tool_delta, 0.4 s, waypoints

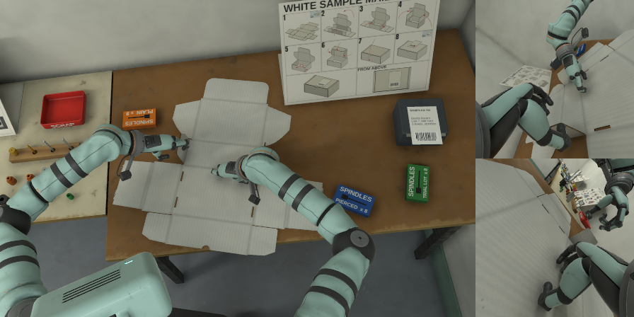R -124 1188 507, 2 99 14, -95 -2 31, 26, tips 14 13 90, 13 66 91, 5 37 62. L -264 1105 551, 28 95 11, -91 30 -27, 25, tips 13 -13 90, 13 -65 91, 5 -36 62. Base. Camera 1189, -8 90 43, 100 9 0

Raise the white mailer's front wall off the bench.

R502499510500501501505t503498503i499506502m500500500 L599521502490508480499t500500500i500500500m500500500 B500501500
